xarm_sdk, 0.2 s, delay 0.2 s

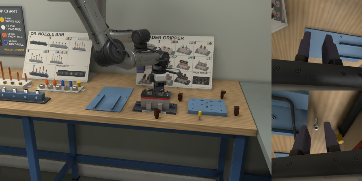R 361 55 44, 0 0 -100, 33 -94 0, 30. L 255 155 125, 0 0 -100, -1 -100 0, 26. Base. Camera 500 -1310 573, -17 92 -36, 98 18 0
right.set_servo_cartesian([360.5, 54.9, 44.1, -180.0, 0.2, 19.2])
right.set_gripper_position(269)
left.set_servo_cartesian([255.3, 155.0, 124.6, -179.9, -0.2, -0.7])
left.set_gripper_position(235)
base.move(0.0, 0.0, 0.0)

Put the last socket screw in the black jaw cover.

right.set_servo_cartesian([360.3, 54.5, 36.4, -179.9, 0.1, 19.2])
left.set_servo_cartesian([255.3, 155.1, 124.6, -179.9, -0.1, -0.7])
base.move(0.0, 0.1, 0.0)
